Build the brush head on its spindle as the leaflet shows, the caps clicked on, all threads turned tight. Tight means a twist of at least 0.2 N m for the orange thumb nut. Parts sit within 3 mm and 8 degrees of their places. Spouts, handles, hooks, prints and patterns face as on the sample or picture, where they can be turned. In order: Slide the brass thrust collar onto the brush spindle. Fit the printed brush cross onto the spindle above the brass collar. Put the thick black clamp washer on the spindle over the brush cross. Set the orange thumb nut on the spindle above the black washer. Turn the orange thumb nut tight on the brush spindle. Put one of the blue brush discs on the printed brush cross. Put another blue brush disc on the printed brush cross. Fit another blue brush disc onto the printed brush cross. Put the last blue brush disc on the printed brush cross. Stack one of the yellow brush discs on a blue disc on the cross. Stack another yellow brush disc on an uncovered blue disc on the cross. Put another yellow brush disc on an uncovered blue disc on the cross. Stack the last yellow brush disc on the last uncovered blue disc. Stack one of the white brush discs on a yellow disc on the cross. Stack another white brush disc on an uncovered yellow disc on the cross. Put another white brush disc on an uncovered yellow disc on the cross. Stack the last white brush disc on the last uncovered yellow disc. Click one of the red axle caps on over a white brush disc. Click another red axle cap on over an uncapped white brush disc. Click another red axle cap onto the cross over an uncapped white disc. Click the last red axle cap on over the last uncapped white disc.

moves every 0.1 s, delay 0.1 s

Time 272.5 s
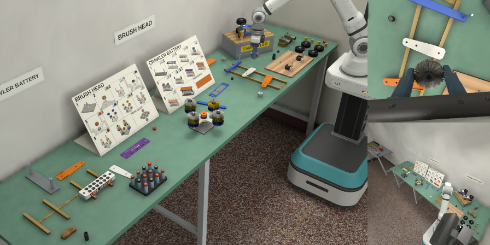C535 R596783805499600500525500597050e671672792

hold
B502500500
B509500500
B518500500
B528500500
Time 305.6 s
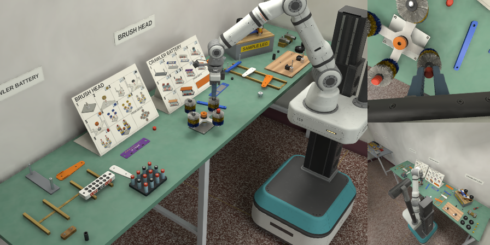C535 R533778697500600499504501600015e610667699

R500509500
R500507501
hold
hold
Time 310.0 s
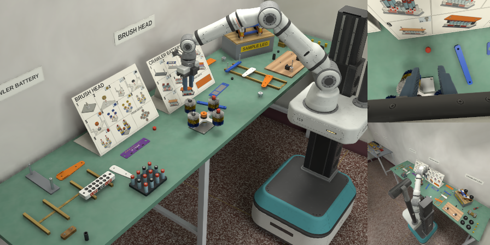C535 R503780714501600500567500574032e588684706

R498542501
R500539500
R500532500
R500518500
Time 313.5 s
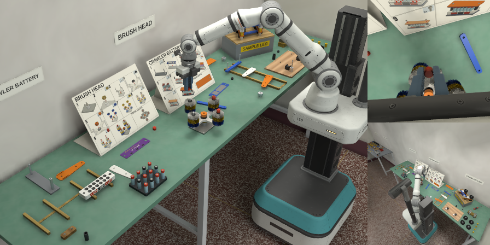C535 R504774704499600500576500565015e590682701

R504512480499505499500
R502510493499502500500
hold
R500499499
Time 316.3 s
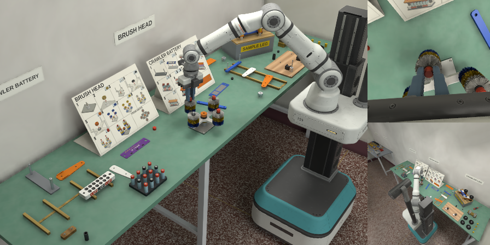C535 R506782694499600500581501558015e589684697

R500502500
R500500500
R500498500
hold
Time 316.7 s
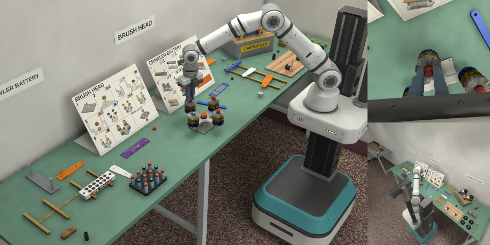C535 R506782694500600500581500558015e589683697

hold
R500498500500500500513
hold
hold
R500499500
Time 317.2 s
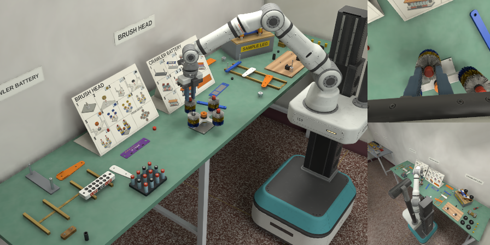C535 R506781694500600500581500558028e589683697

R500492500
R500478500
R499465498500499501504
R497458495501497501500
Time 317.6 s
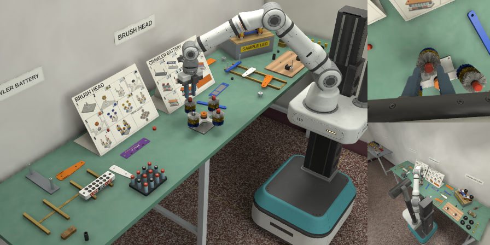C535 R506775694500600500581500558032e590682697

R493467488503493502500
R486485479504489504500
R476502475505486505500
R465510476505485506500
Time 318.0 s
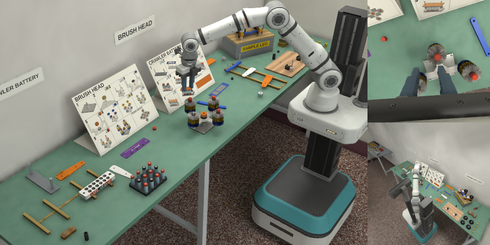C535 R502765688496600504574501567032e593680694

R456512480505487505500
R451512484504490504500
R449515485503491504500
R450518486503490504500
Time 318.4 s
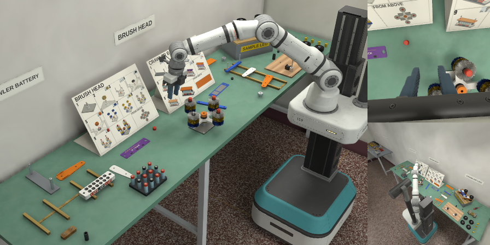C535 R483769680489599509562500579032e582692689

R456525487503491504500
R464534489
R475541493500498502500
R485544496500499501500
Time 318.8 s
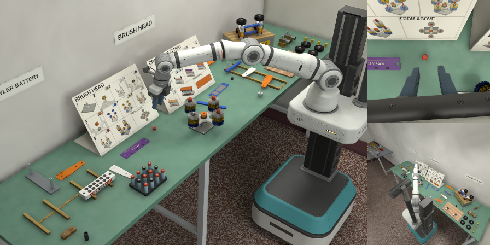C535 R467781675484598511554499584032e569716685

R493541498
R497536499
R499525500
R500511501
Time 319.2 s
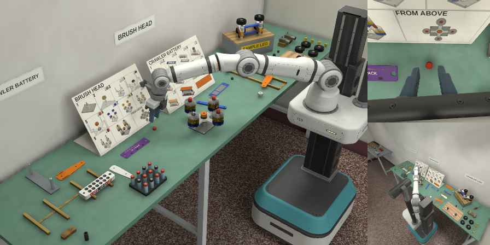C535 R464797675483598511553500585032e564729684

hold
hold
hold
R500509500
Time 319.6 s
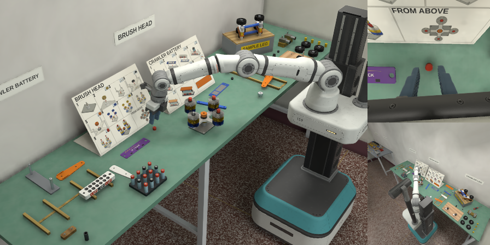C535 R463798675483598511553500585032e564730684

R501517500
R501521500
R500517500
R500514500
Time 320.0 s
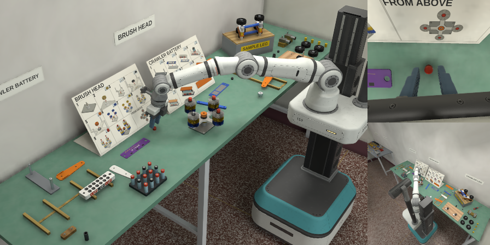C535 R464805675483598511553500585032e564732684

R500512500
R500507500
hold
hold
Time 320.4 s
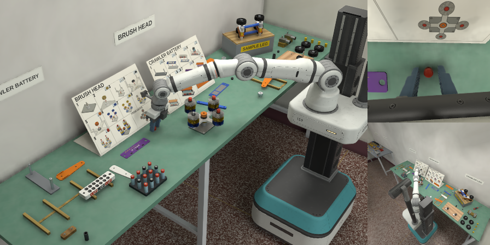C535 R464809675483598511553500585032e563734684

R500499500500500500468
hold
hold
hold
hold
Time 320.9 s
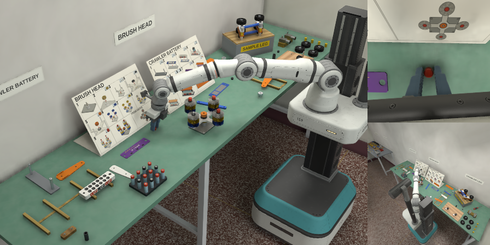C535 R464809675483598511553500585016e563734683

hold
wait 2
R500485500
R500468500
R500452500
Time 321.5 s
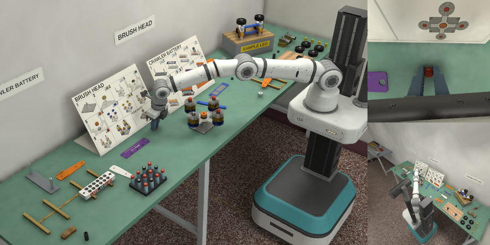C535 R464807675483598511553500585015e563734684

R502448500
R508447499
R515449498500499500500
R525459496500494500500
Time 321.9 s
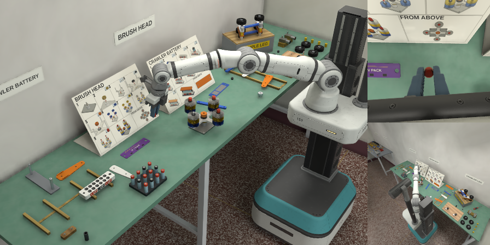C535 R465787675483598511553500585015e566724684

R532472494500488500500
R541485493500484499500
R546492492500483499500
R551497491500482499500
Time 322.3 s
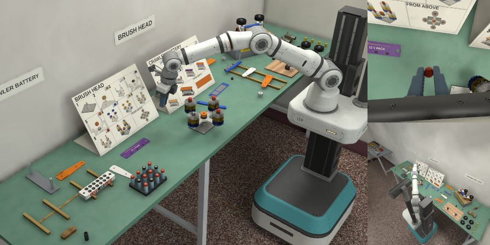C535 R477774672481598508540500592015e577700684

R554499491500482500500
R555501491500482500500
R551502492500483499500
R537506494500487499500
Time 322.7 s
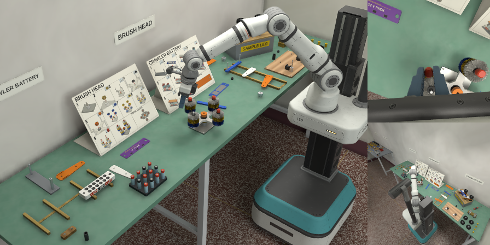C535 R498774668479598503516500599015e593680685

R521510496500493499500
R508509498
R503504500
hold
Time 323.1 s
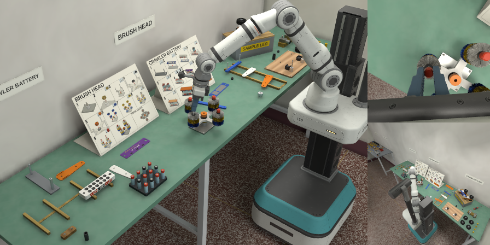C535 R509777666480598501503500600015e599675685

R500500501
hold
R499504500
R499507500
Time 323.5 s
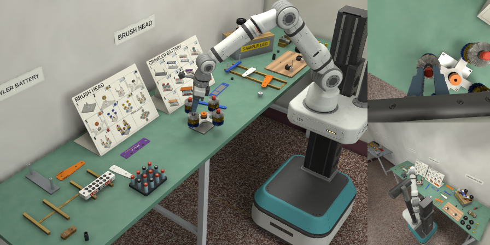C535 R509777666480598501504500600015e599675685

R500509500
R500507500
hold
R500501500
